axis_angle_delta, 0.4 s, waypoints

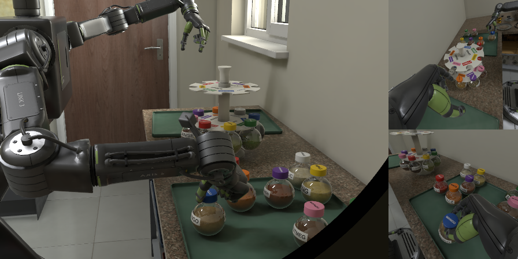R 433 -353 98, -29 49 -82, 87 49 -1, 21, tips 15 20 125, 16 69 126, 7 44 66, -10 40 58, -21 40 53. L 513 378 340, -26 -22 -94, -64 77 0, 48, tips 15 -4 124, 15 -89 126, 7 -43 74, -10 -40 66, -22 -39 59. Base. Camera 264 -1141 489, 16 94 -29, 99 -17 0

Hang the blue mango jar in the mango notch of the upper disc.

right position: 0.1 0.4 2.7; rotation: 0.02 0.11 -0.99 1.0; gripper: 0.6; thumb: 0.2 2.1 -0.5; index: 0.2 -2.1 -0.6; middle: 0.0 0.1 -0.3; ring: -0.1 0.2 -0.2; little: 0.0 0.1 -0.1
left position: 0.0 0.0 0.0; gripper: 4.7; thumb: 0.0 0.1 0.0; index: 0.0 -0.1 0.0; middle: 0.0 0.0 -0.1; ring: 0.0 0.0 0.0; little: 0.1 0.0 -0.1
base: 0.0 0.0 0.0
